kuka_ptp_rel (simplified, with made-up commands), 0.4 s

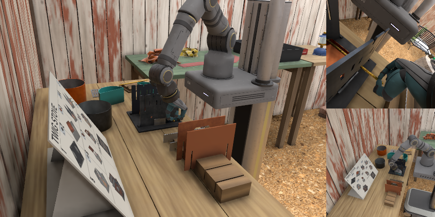R joints -35 43 -5 102 13 62 -154, 342 172 40, 18 -15 -97, -98 2 -19, 0, tips 14 30 90, 16 43 91, 5 37 53. Torso joints 586. Base. Camera 717 997 497, -34 -85 -41, -93 36 3

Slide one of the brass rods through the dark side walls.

PTP_REL {A1 -3.60, A2 2.82, A3 -1.27, A4 -2.75, A5 -3.25, A6 1.98, A7 5.11}
